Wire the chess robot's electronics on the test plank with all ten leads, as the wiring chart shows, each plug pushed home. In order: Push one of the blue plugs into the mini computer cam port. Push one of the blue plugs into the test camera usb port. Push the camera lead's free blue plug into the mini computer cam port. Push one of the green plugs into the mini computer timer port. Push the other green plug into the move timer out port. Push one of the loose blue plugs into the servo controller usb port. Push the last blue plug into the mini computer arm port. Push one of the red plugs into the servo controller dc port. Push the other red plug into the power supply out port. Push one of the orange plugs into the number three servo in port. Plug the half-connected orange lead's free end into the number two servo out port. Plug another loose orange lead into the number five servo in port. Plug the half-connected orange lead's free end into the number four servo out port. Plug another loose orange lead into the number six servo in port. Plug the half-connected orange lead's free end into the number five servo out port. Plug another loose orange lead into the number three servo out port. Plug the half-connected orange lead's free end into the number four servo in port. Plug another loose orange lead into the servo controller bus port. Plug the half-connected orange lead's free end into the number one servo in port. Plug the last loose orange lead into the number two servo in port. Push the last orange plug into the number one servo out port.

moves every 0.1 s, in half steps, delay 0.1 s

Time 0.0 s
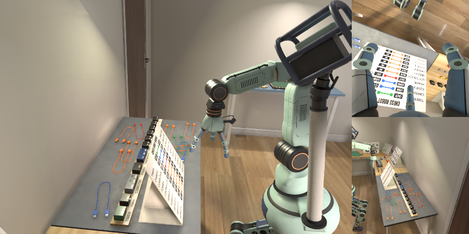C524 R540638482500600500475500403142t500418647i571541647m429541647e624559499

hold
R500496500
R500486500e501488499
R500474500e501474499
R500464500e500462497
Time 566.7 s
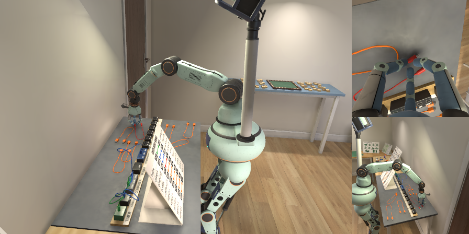C524 R434700667496598521575489565015t500485646i514508645m487507646e498587622

hold
R500502500498500500500i503502500
R500504500487502497500i504502501
R498508500476502495500i504502501
R498510500481500496500i504502501
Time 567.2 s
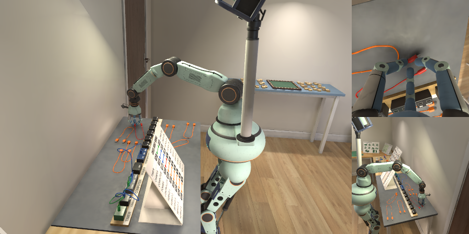C524 R434701667498599512576494565018t500485646i518510645m487507646e498590624

R500508500i504502500
R500508498i504502500
R500510500i504502500
R500510500i504503501
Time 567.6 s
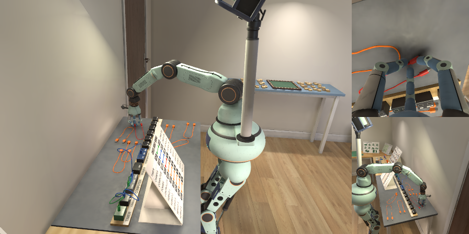C524 R434703666498600509575496566020t500485646i521512645m487507646e498593625

R500512500i505503501
hold
Ri504504502
Ri504505502
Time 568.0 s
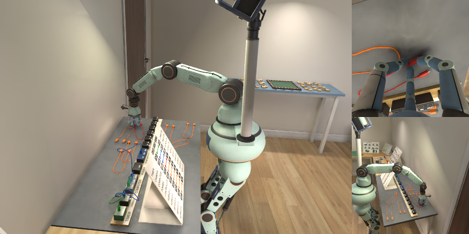C524 R433703666498600509575496566021t500485646i522512643m487507646e498594625

hold
hold
R502502501
R502496501
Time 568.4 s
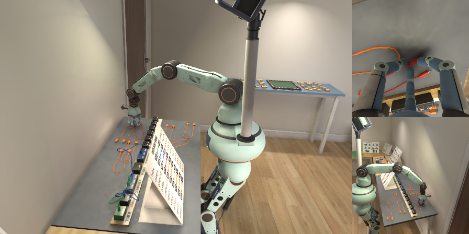C524 R434703666498600509575495566021t500485646i522514643m487507646e498593625

R502494500i506502501
R500492500i505500501
Ri502499501
Ri500499501
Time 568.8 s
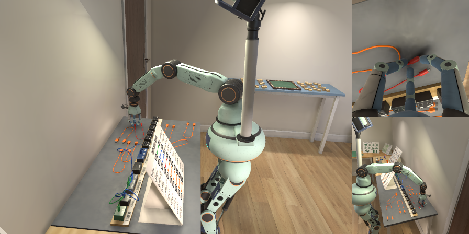C524 R434702667498600508575496566025t500485646i528516645m487507646e498592625

Ri499500501
Ri500500501
hold
hold
R502504500
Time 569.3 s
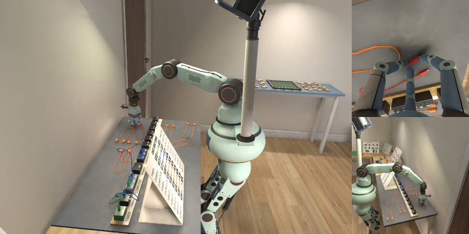C524 R434702667498600508575496566025t500485646i528516647m487507646e498592625

R502506501
R500508502
R500508500
R500508498
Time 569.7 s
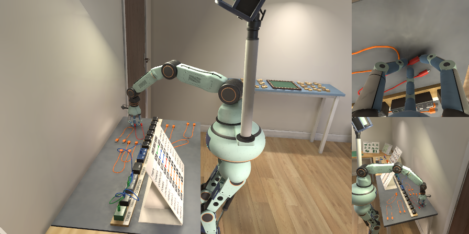C524 R434703667498600508575496566025t500485646i528516647m487507646e498594625

R500506500
R500504500
hold
Ri500501500
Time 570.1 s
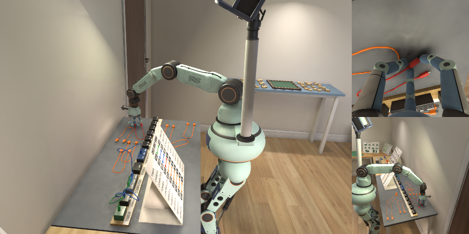C524 R434704667498600508575496566025t500485646i528516647m487507646e498594625

hold
Rt500503500m502499500
hold
Ri500499500m502499500
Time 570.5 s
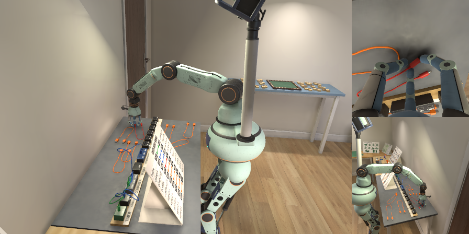C524 R434704667498600508575496566023t500487646i528517647m488507646e498594625

Rt500503500m502499500
Ri501498500m502499500
Ri500498500m502499500
Rt500502500m502499500
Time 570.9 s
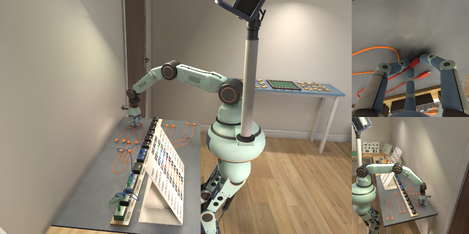C524 R434704667498600508575496566021t500489647i528515647m489506647e498594625

Rm502499500
Rt500503500i498501500m502499500
hold
Rt500503499i497502500m503498500
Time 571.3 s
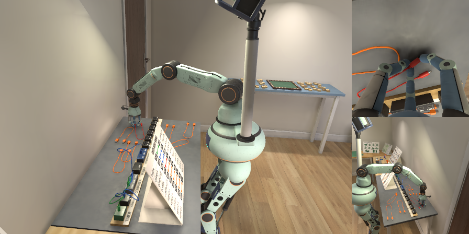C524 R434704667498600509575496566020t500490647i528516647m490506647e498594625

Ri496502500m503498499
Rt500501498i496501499m504497498
hold
hold
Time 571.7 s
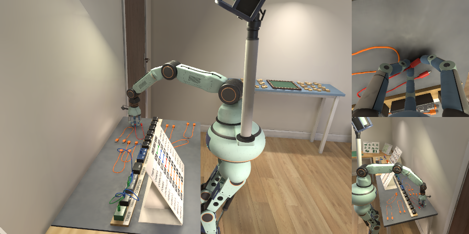C524 R434704667498600509575496566019t500490646i527518647m490505648e498594625

R500498500504502501500
R500492500511500502500
R500490500513500503500
R500492500513500503500t500500501i503497500m501501499
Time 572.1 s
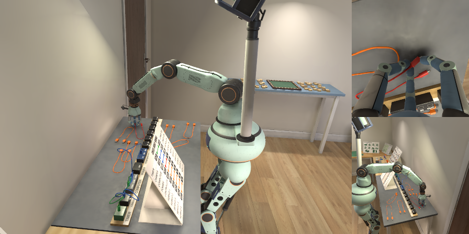C524 R434703667497599515576492565016t500491646i525518646m492504646e497591624

R500490500511500504500i503498501m499502500
R500492500511500502500m498502500
R500494500m499500500
hold
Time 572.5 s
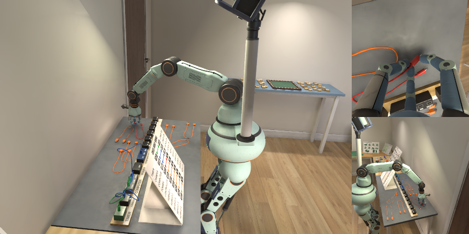C524 R434701667496598522576489564019t500490647i528516647m491506646e497587622

hold
hold
Ri497498500
Ri495497500
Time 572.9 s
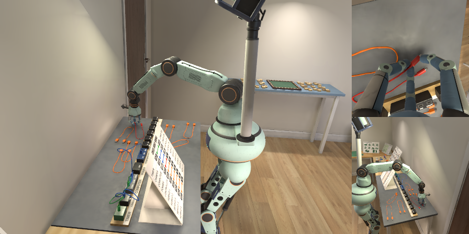C524 R434701667496598522576489564018t500490647i527516647m491505646e497587622

Ri495497500
Ri495497500
Ri495497500
Ri495497500
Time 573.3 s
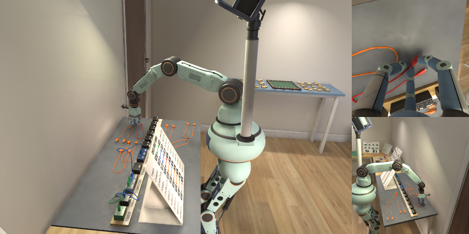C524 R434701667496598522576489564014t500490647i521512647m491505646e497587622

R500498500i495497499
Ri494497499
R500496500i495497500
R500496500i496497500
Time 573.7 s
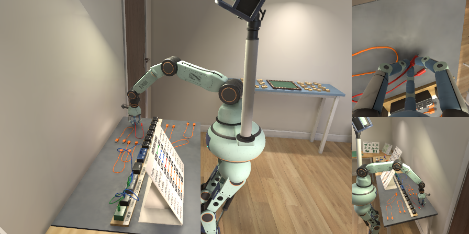C524 R434701667496598522576489564010t500490647i516509647m491505646e497587622

R500494500i495497500
R500494500t500503498i497498498m502499499
Rt500506497i494497496m506496497
Rt500509496i491495495m509495495
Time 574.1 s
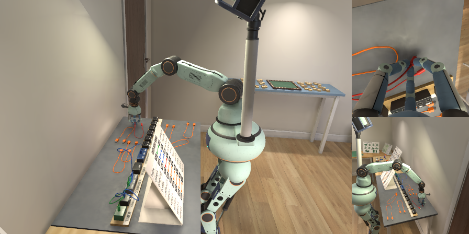C524 R434700667496598522576489564006t500491646i513508646m492505646e498586621

Rt500507497i493496496m508496496
Rt500505498i495497498m505497497
R500496500
R500478500m506496497
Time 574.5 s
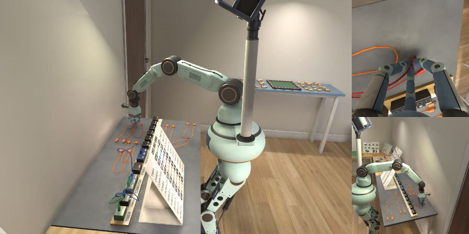C524 R434699667496598522576489564005t500492646i513507646m492505646e498586621

R500460498500498500500
R499446486498492499500
R499442469495482495500
R497454451492468492500
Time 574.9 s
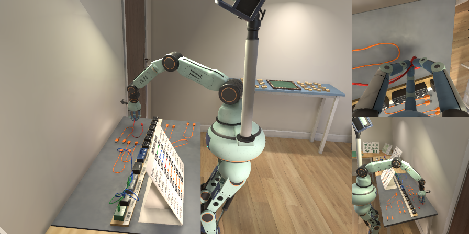C524 R434689664496598520571489569005t500492646i513507646m492505646e499578619

R496468437489456488500
R496476429489452488500t500506497i493496497m507495496
R496476429488450491500t500507496i492495496m508495495
R495476427486450493500t500508496m509495495
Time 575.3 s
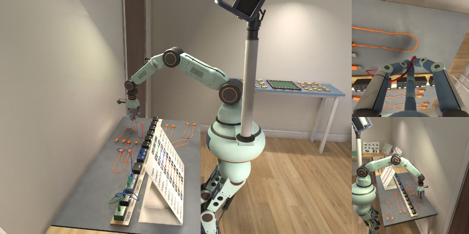C524 R433683649498599511542491590005t500492646i512507646m492505646e500571613

R494476430486450493500
R496480429486450493500
R496482429487452495500
R495482427491464498500
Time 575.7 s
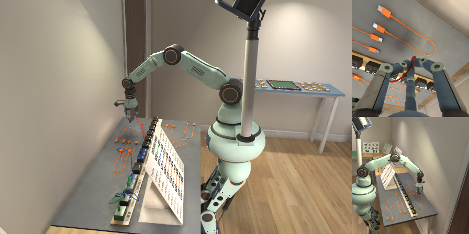C524 R432678633500600501505499600004t500493646i512507646m493505646e500567608

R495484427496478499500
R493484426500484500500t500506497i493496496m507495496
R493486426500486500500t500505498i495497497m505496497
R495488425498486500500
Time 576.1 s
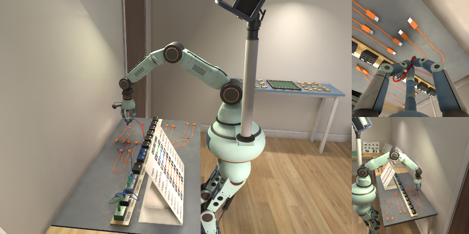C524 R431675617500600500491500600005t500492646i512507646m493505646e500563600

R495490425498486499500
R495488425500486498500
R493486426500486500500
R495488425500486500500
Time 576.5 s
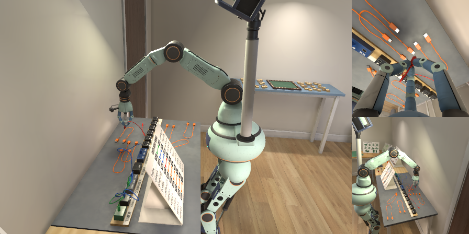C524 R429672600500600500480500598005t500492647i513507646m493505646e500560591

R495490425500484500500t500504498i495497498
R495488425498484500500
R494488428498486500500
R493488426500486500500
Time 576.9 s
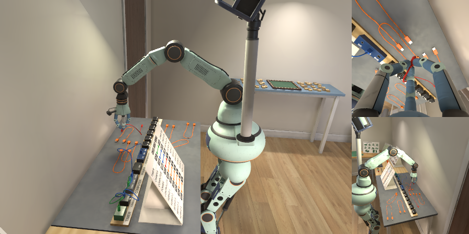C524 R428670584500600500469500595005t500492647i513507646m493505646e500559583

R495488425500486500500m504497498
R495488425498486500500i496498498
R495488427498484500500
R497492427500484500500
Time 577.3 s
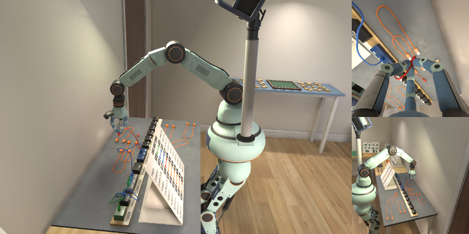C524 R427667568500600500458500591005t500492647i513507646m492505646e501559575

R502498428500486498500
R516516443500490490500m504497498
R531534464500494482500t500503498
R540548489498498476500
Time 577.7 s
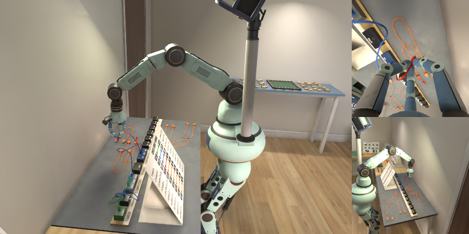C524 R431670555507600500451503587005t500492647i513508646m492505646e499563569

R543552509498500472500
R536544514498500476500t500505498m505497497
R527534512500500482500i494497497m506496496
R516518507500500490500t500506497
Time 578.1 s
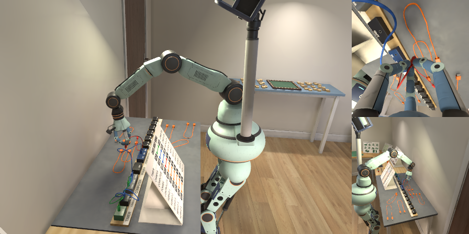C524 R439679557524597499452512587005t500492646i513507646m493505646e495571569

Rm506496497
Rm505496497
Rt500505498
hold
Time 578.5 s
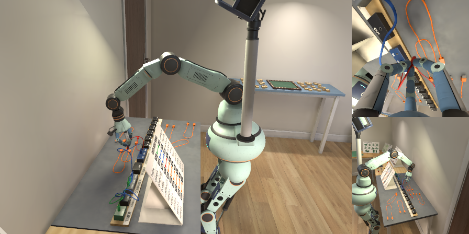C524 R440680557526597499452513587005t500493646i513508646m493505646e495572570

hold
R508502498501498498500t500504498i495497498
R518506496i496497498m504497498
R525508492501496496500
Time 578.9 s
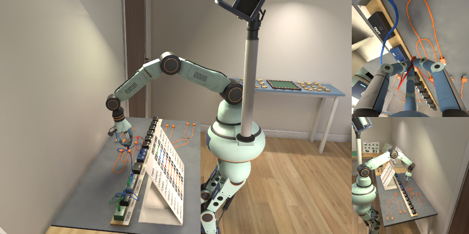C524 R442681557527596500452513587005t500493647i513508646m492505646e495571569

R531510491501496494500t500503498i496498498
R533512492503494493500
R533510492503494493500
R533510492500494492500t500504498
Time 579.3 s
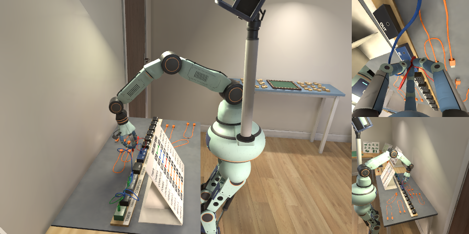C524 R449683555531595502449514585005t500492646i513507646m492505646e496570567

R533510492500494492500t500505498i495497497m505496497
R529508491501496494500i494497497m506496497
R523506493501496496500
R512504497i495497498
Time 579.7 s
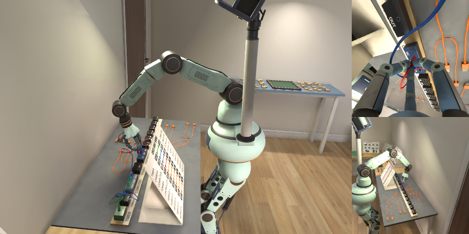C524 R455685553535594504447517583005t500492647i513507646m493505646e496570565

Rm505497497
Rt500504498i496498498m504497498
hold
Ri496498498
